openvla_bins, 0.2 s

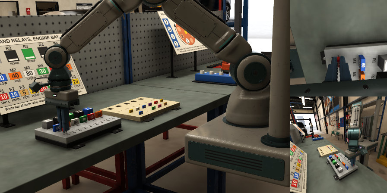R -255 96 1139, 4 98 22, -79 -10 61, 4. Base. Camera 1247, -4 -98 -22

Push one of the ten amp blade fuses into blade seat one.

128 129 129 128 128 128 5 128 128 128
